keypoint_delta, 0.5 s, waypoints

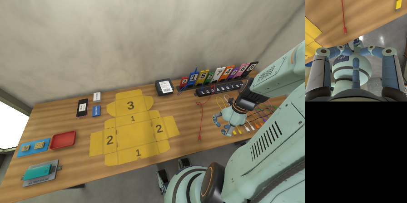R 350 557 228, -5 98 -17, 70 -9 -71, 21, tips 0 -19 132, 16 9 132, -16 9 133. Base. Camera 1509, 0 82 58, 100 0 0

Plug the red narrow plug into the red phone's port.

R501500500502500497496501503t500500500i500500500m500500500 B517549500
